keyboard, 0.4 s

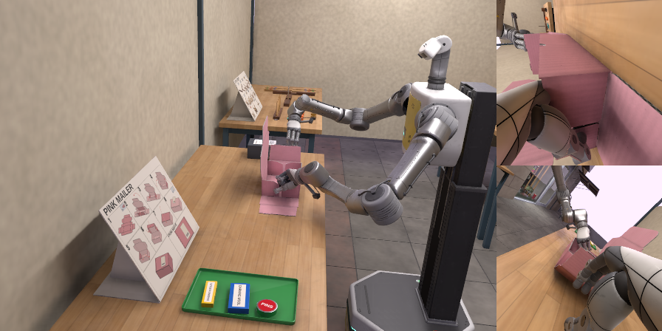R 243 701 2089, -13 92 -36, -11 -38 -92, 45, tips 14 20 134, 24 81 136, 6 81 135, -12 82 132. L 128 749 1686, -81 57 12, -14 0 -99, 0, tips 18 -43 122, 20 -57 123, 7 -49 67, -11 -47 60. Base. Camera 784, 1 36 93, 100 -3 0

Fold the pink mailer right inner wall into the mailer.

R> a26 f6 s1
